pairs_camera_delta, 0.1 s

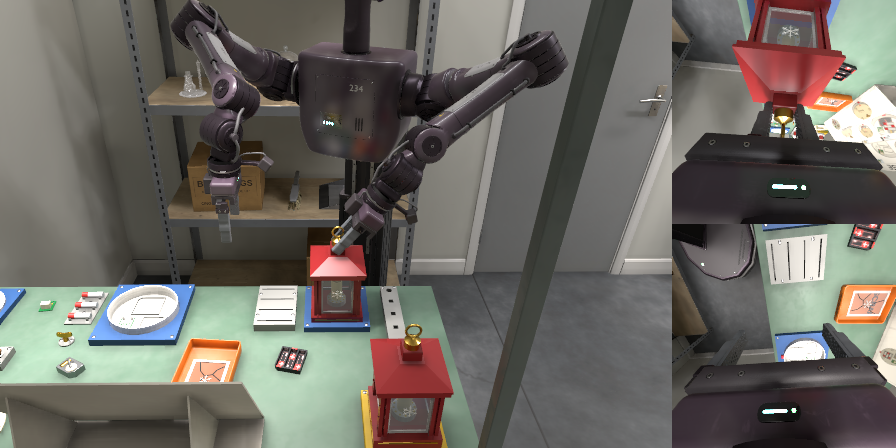R -232 -3 1095, -2 86 51, 3 51 -86, 110. L 5 42 1083, -62 69 39, 3 51 -86, 31. Base. Camera 1676, 2 -86 -51

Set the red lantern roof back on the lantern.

R: position x=+0 y=+0 z=+0 rotation rx=+0.0 ry=+0.0 rz=+0.1 | L: position x=+0 y=+1 z=+0 rotation rx=+0.1 ry=+0.0 rz=+0.0 grip=+27 | base forward=+0 left=+0 turn_left=+0.0
